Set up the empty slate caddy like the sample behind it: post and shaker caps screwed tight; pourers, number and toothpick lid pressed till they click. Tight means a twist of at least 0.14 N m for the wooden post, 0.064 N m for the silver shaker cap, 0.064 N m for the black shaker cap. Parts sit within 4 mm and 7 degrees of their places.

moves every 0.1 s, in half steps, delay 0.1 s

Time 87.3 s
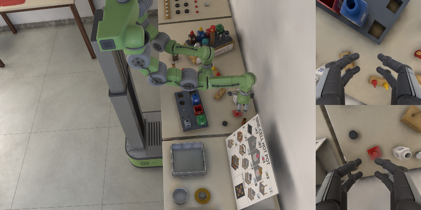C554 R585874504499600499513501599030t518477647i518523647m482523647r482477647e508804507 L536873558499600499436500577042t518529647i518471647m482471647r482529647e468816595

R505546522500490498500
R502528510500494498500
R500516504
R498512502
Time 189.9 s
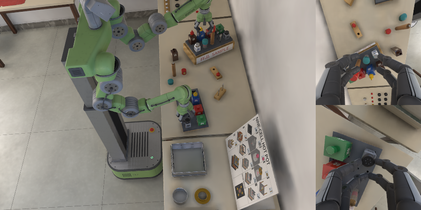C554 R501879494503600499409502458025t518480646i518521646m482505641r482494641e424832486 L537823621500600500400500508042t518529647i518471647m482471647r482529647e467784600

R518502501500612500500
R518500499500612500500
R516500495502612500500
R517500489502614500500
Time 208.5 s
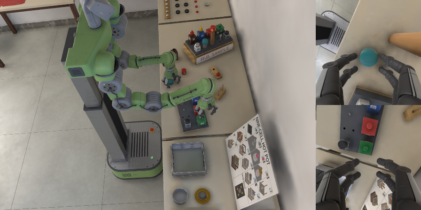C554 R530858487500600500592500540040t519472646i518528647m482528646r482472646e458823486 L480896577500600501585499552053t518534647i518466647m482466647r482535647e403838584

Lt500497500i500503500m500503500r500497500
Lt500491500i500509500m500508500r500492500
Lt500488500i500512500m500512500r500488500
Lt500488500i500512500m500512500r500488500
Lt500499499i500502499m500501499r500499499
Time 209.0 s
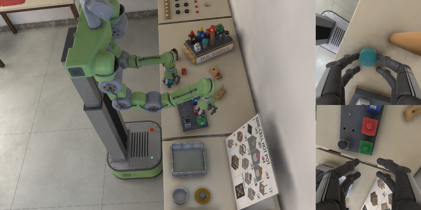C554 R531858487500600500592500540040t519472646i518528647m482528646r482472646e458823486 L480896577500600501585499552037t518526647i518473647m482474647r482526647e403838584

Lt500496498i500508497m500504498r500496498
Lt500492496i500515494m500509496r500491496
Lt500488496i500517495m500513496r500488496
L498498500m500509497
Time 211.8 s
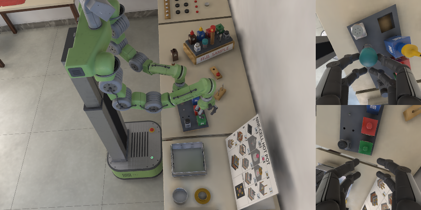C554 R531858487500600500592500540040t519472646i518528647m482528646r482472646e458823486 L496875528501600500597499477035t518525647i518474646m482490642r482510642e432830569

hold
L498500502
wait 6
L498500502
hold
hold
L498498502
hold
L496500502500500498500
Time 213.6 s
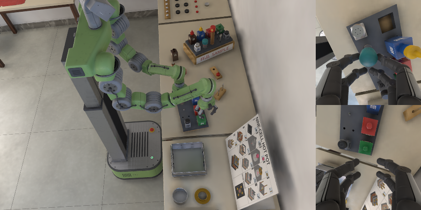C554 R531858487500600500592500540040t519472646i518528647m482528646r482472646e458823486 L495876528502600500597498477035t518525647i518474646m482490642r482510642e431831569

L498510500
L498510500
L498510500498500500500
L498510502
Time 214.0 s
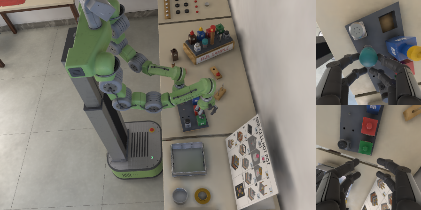C554 R531858487500600500592500540040t519472646i518528647m482528646r482472646e458823486 L495879528502600500597498477035t518525647i518474646m482490642r482510642e431832569

L498512502
L498510502
hold
hold
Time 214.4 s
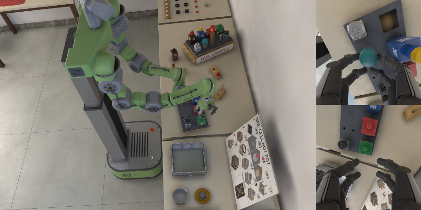C554 R531858487500600500592500540040t519472646i518528647m482528646r482472646e458823486 L496881528502600499597498477035t518525647i518474646m482490642r482510642e431833570

hold
L498506502t500482493i500523493m500506497r500494497
L498510502t500468485i500542480m500524486r500476486
L498514502t500456472i500557459m500538468r500461469
L498518502t500456471i500559456m500536469r500464470
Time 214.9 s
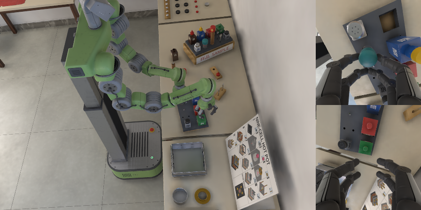C554 R530858487500600500592500540040t519472646i518528647m482528646r482472646e458823486 L496881528503600500597497477033t518523646i518474646m482495640r482505640e431833570

L496520502t500455471i500561455m500537469r500463469
L496522504i500561456r500464470
L496526504i500560455
L496530504
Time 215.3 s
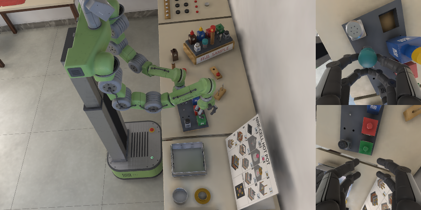C554 R530858487500600500592500540040t519472646i518528647m482528646r482472646e458823486 L496882528503600500597497477032t518522645i518474645m482496639r482505639e431833569

hold
L494528504
Li500561458
hold
L492526504t500466482i500551473m500529479r500471479
L496514504t500488496i500520495m500511494r500489494
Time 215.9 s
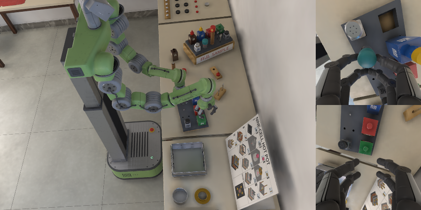C554 R530858487500600500592500540040t519472646i518528647m482528646r482472646e458823486 L496882528503600500597497477032t519521644i518473643m482496639r482505639e431833569

L498502502500498500500t500501500i500500501m500501500r500500501
L498500500t500501500m500499500r500501500
L498498500t500501500i500499500m500499500r500501500
L498484502t500501500i500499500m500499499r500501499
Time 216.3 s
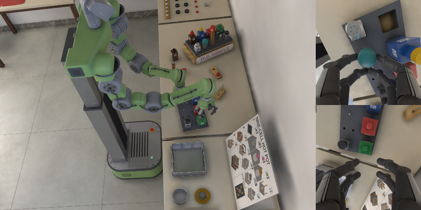C554 R531858487500600500592500540040t519472646i518528647m482528646r482472646e458823486 L496882528503600502597497478037t519523644i518470645m482494640r482507641e431833569

L496468502t500506500i500496500m500493501r500508501
L498462506t500514501i500488501m500478504r500522504
L497466516500494500500t500513502m500476506r500524506e504492502
L500474544502476500500t500506502i500493502m500480505r500519505e495496514
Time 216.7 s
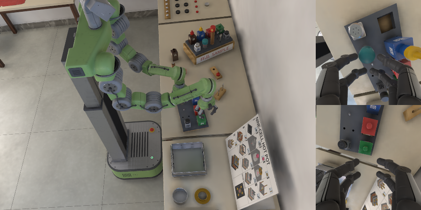C554 R531858487500600500592500540040t519472646i518528647m482528646r482472646e458823486 L496877528503600501597497478048t519530645i518466645m482486642r482515642e431831569

L503482574502458500500i500500501m500489502r500511502
L505490598504446502500i500503501m500494501
L511494611504440502500i500505500r500503500
L517492613504438502500
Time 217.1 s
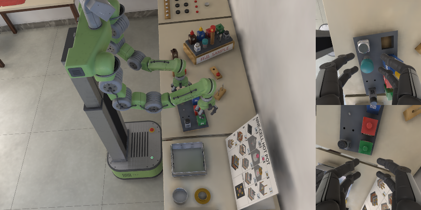C554 R531858487500600500592500540040t519472646i518528647m482528646r482472646e458823486 L497873542502600503600498505060t519536647i518460647m482466646r482534646e429830574

L521492613504438502500m500499500
L523492613506440502500
L523494613506440502500
L521492613504438502500
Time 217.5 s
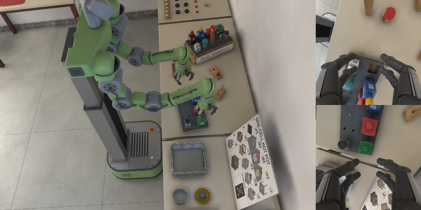C554 R531858487500600500592500540040t519472646i518528647m482528646r482472646e458823486 L502871566499600505588499548057t519536647i518463646m482465647r482535646e429827579

L519492615504438502500
L513492615504438502500
L505492614504438504500
L493492614504436504500e520488533
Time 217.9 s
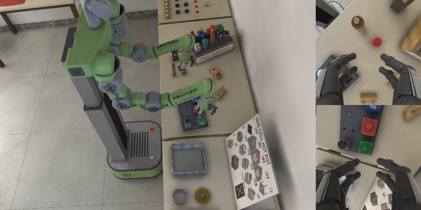C554 R531858487500600500592500540040t519472646i518528647m482528646r482472646e458823486 L506870594493600505552500585057t519536647i518463646m482464647r482535646e436822586

L481490613502436504500
L465490610502438502500
L453490604502440502500
Re502502500 L439494597502444504500e483478527
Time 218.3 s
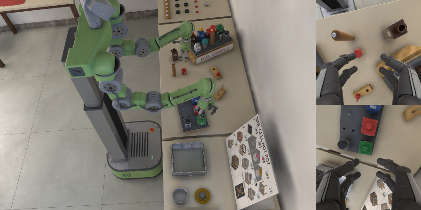C554 R531858488500600500592500540040t519472646i518528647m482528646r482472646e458823486 L501868618489599501508500600057t519536647i518463646m482464647r482535646e436819593

L432494589500446504500
L435496571500456504500
L448500550502470502500
L469502527502484502500
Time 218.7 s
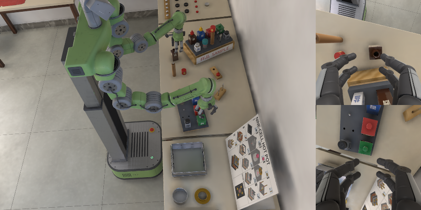C554 R531858488500600500592500540040t519472646i518528647m482528646r482472646e458823486 L489867634487599496474501597057t519536647i518463646m482464647r482535646e432816597

L488502509
L496506502500498500500
L498508500
L498508498
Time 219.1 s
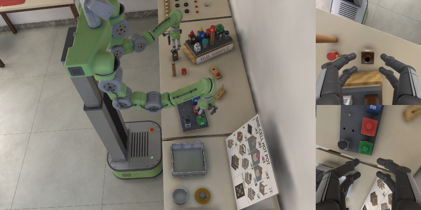C554 R531858488500600500592500540040t519472646i518528647m482528646r482472646e458823486 L486869638487599495466501594057t519536647i518464646m482464647r482535646e431817598

hold
L498502498
hold
L498500500
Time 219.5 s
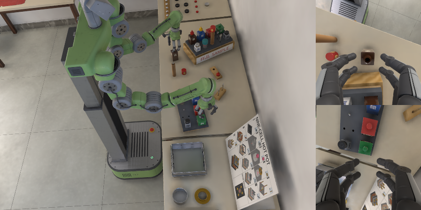C554 R531858488500600500592500540040t519472646i518528647m482528646r482472646e458823486 L486870638487599495467500594057t519536647i518464646m482464647r482535646e431817597

hold
hold
L498498498
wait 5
L498498498
hold
hold
L498502496502502500500
L498508494
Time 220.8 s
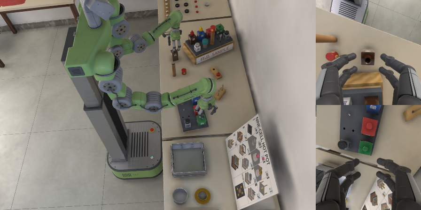C554 R531858488500600500592500540040t519472646i518528647m482528646r482472646e458823486 L486870638487599495467500594057t519536647i518464646m482464647r482535646e430817597

L498522494
L498536498
L498542500
L498542500
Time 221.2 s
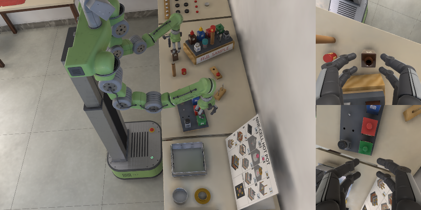C554 R531858488500600500592500540040t519472646i518528647m482528646r482472646e458823486 L486874637487599496467500595057t519536647i518464646m482464647r482535646e430820597

L498534498
L496524498
hold
L498502500
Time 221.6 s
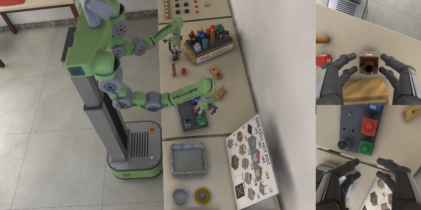C554 R531858488500600500592500540040t519472646i518528647m482528646r482472646e458823486 L485882637487599496468500595057t519536647i518464646m482464647r482535646e430824597

hold
hold
Lt500497500i500503500m500503500r500498500
Lt500491500i500508500m500508500r500492500
Lt500499500i500502500m500502500r500499500
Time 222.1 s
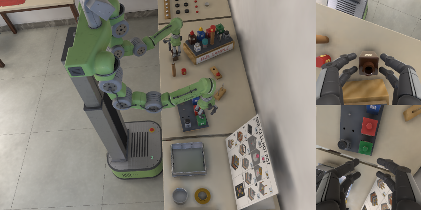C554 R531858488500600500592500540040t519472646i518528647m482528646r482472646e458823486 L486883637487599496467499595051t519533647i518466647m482467647r482533646e430824597

Lt500494499i500509499m500509499r500491499
Lt500497500i500502500m500502500r500498500
Lt500495500i500505500m500505500r500496500
Lt500498500
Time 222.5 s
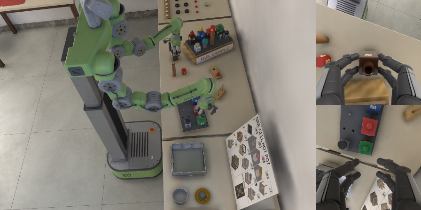C554 R531858488500600500592500540040t519472646i518528647m482528646r482472646e458823486 L485882637487599496467499595042t519529647i518471646m482471646r482529646e430824597

Lt500492498i500513497m500514497r500487497
Lt500485495i500523493m500523493r500477493
Lt500481493i500526490m500527490r500473490
L498498498i500525491
L498496498r500474491
L500490496t500483494
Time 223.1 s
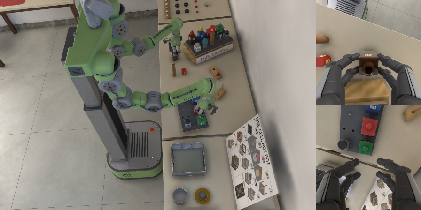C554 R531858488500600500592500540040t519472646i518528647m482528646r482472646e458823486 L485883637487599496467499595038t519527646i518473646m482473646r482527646e430824596

L503482488500496500500
L507474476500488500500
L520466449500474500500
L534462421500462500500
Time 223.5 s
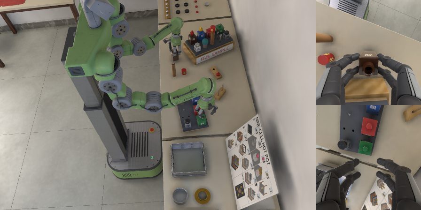C554 R531858488500600500592500540040t519472646i518528647m482528646r482472646e458823486 L486880635487599496464499593038t519527646i518473646m482473646r482527646e430822596

L542462408500456500500e511478482
Re502502500 L547464402498454500500e515484485
L551472400498452500500e519492485
L553482400498450500500e523492483
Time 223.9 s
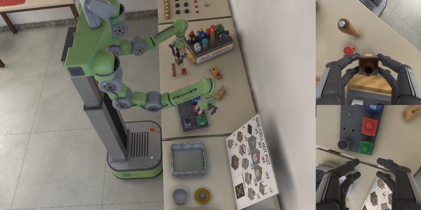C554 R531858487500600500592500540040t519472646i518528647m482528646r482472646e458823486 L495872616489599492438499578038t519527646i518473646m482473646r482527646e431817592

L551490400498450500500e523500483
L549494398498450500500
L545498396500450500500
L543498394500450498500
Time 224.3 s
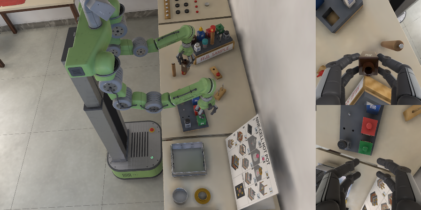C554 R531858488500600500592500540040t519472646i518528647m482528646r482472646e458823486 L506870595492599488414499550038t519527646i518473646m482473646r482527646e435816588

L535500392498450498500
L527500389498448498500
L517500389498450498500e507504470
L509498388498452498500e505512470
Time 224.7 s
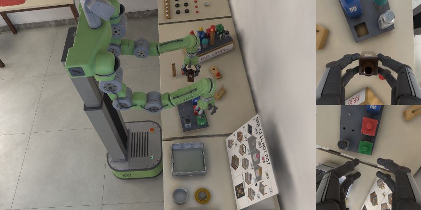C554 R531858487500600500592500540040t519472646i518528647m482528646r482472646e458823486 L514870572497599487401499515038t519527646i518473646m482473646r482527646e439814582

L502500406498460500500e503508474
L497500430498470500500e501502480
L496502462500484498500
L497504486500494498500
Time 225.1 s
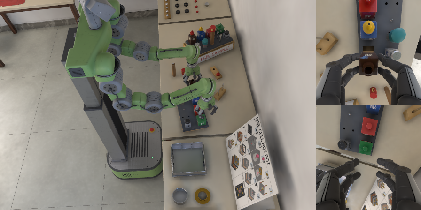C554 R531858487500600500592500540040t519472646i518528647m482528646r482472646e458823486 L515871552501599486401499486038t519527646i518473646m482473646r482527646e439815577

L498508498
L498512500498500500500
L498510502
L498508502
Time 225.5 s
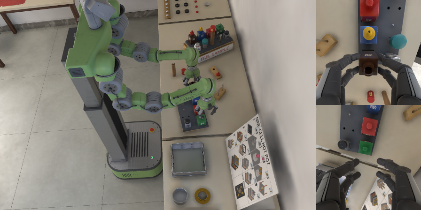C554 R531858487500600500592500540040t519472646i518528647m482528646r482472646e458823486 L515873550502599486401499483038t519527646i518473646m482473646r482527646e439816576

hold
L498502500
hold
hold
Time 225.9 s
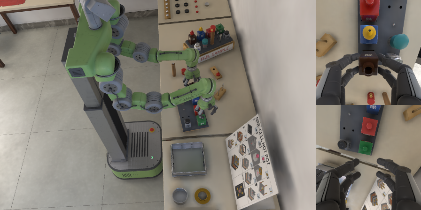C554 R531858487500600500592500540040t519472646i518528647m482528646r482472646e458823486 L515874550502599486401499483038t519527646i518473646m482473646r482527646e439817576

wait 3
L498500500
L498502498502500498500
L500504498
L498506498
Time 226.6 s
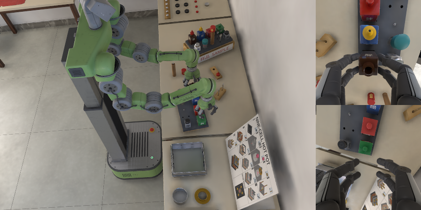C554 R531858487500600500592500540040t519472646i518528647m482528646r482472646e458823486 L515875549502599487401500483038t519527646i518473646m482473646r482527646e439817576

L498508500
L498508500
L498508500
L498510500
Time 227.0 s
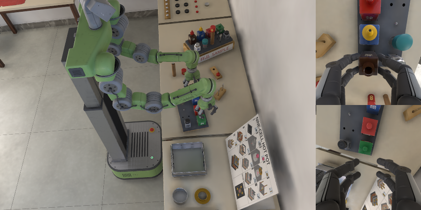C554 R531858487500600500592500540040t519472646i518528647m482528646r482472646e458823486 L515877549502599487401500483038t519527646i518473646m482473646r482527646e439818576

L498510502
L498508502
L498508500
L498510500
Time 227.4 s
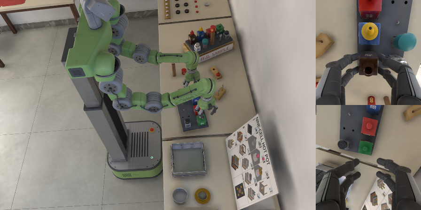C554 R531858487500600500592500540040t519472646i518528647m482528646r482472646e458823486 L515879549502599487401500483038t519527646i518473646m482473646r482527646e438819576

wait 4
Lt500485495i500523492m500524491r500477492
L498500500t500493498i500511497m500511497r500489497
L498500500500498500500t500501500i500500501m500500501r500500501
L496496500i500499500m500499500r500501500
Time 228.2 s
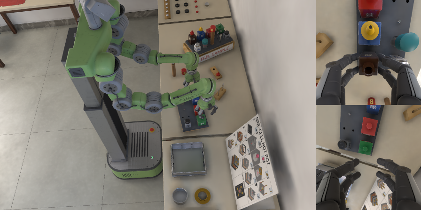C554 R531858487500600500592500540040t519472646i518528647m482528646r482472646e458823486 L515881549503599487401500483039t519527646i518473646m482473646r482528646e438820576

L496484500t500501500i500498500m500499500r500501500
L498470502500502500500t500502500m500498500r500502500
L504462504t500504500i500497500m500497500r500503500
L509460512502498500500t500505500i500496500m500495500r500505500
